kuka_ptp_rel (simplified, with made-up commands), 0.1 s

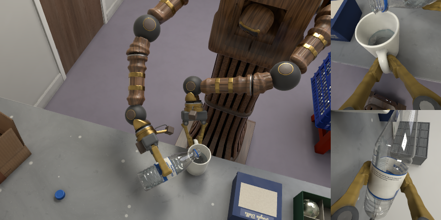R joints 75 24 63 48 36 -32 -27, 687 -119 105, 56 77 -31, 32 14 94, 56. L joints 67 -14 75 61 29 91 116, 526 -67 59, 65 35 -67, 48 -88 0, 6. Torso joints 423. Camera 1031 -15 888, -58 -20 -79, -39 92 5

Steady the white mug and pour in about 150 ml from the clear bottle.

R: GRIP(54.1)
L: GRIP(4.6)
